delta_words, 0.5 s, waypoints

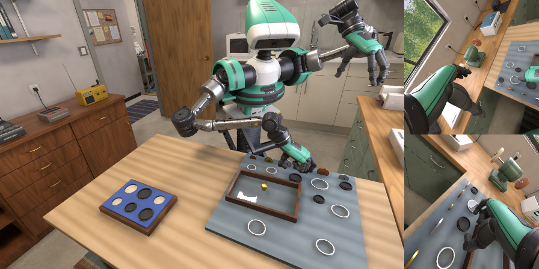R 304 510 580, 0 100 0, 91 0 -42, 36, tips 16 12 111, 15 82 112, 7 44 74, -10 40 66, -21 39 59. L 478 200 654, 0 100 0, -40 0 92, 96, tips 15 12 123, 21 -106 124, 4 -106 125, -13 -107 122, -28 -104 102. Base. Camera 564, -4 49 87, 100 8 0

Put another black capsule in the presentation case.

R right 11 down 9 away 2 ccw 1 open 1t500500500i499500500m500500500r500500499l500500500 L right 0 tipaway 0 B500500500
